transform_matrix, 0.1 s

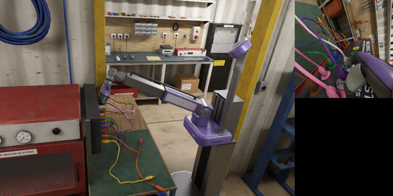R 845 -79 390, 51 -8 -85, 2 100 -8, 35, tips 15 23 122, 23 72 123, 7 74 123, -8 30 71, -18 31 64. Base. Camera 967 1343 1157, -28 -85 -45, -96 28 8
matrix: -0.857 0.018 0.515 0.845 -0.024 0.997 -0.075 -0.079 -0.514 -0.077 -0.854 0.390; gripper: 0.035; thumb: 0.015 0.023 0.122; index: 0.023 0.072 0.123; middle: 0.007 0.074 0.123; ring: -0.008 0.030 0.071; little: -0.018 0.031 0.064
base: 0.000 0.000 0.000

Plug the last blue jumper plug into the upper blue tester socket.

matrix: -0.856 0.070 0.512 0.830 0.025 0.995 -0.095 -0.078 -0.516 -0.069 -0.854 0.402; gripper: 0.029; thumb: 0.015 0.027 0.122; index: 0.024 0.067 0.123; middle: 0.007 0.071 0.123; ring: -0.009 0.032 0.078; little: -0.018 0.033 0.071
